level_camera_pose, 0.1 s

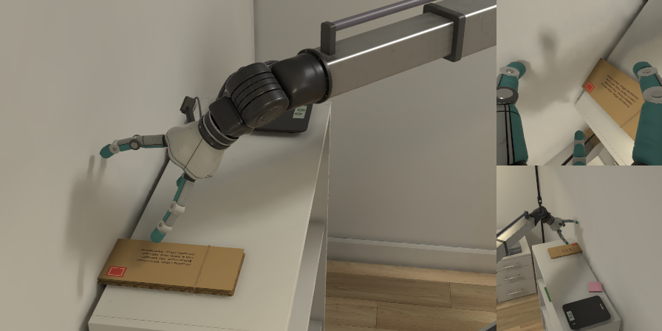R -171 688 1090, -70 71 12, 70 71 -13, 142, tips 0 -88 143, 76 44 143, -76 44 143. Camera 842, -1 51 86, 100 2 0
R457672523430571512570571487142t500500500i500500500m500500500

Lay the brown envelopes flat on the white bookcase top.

R457678523429570513568572487142
